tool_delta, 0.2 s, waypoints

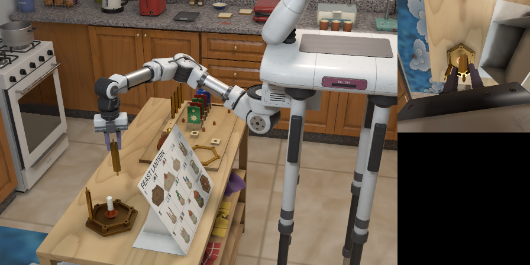R -314 904 1515, 1 100 1, 99 -1 12, 26. Base. Camera 1181, -1 49 87, 100 2 0

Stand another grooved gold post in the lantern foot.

R449479503500500512474 B500500500
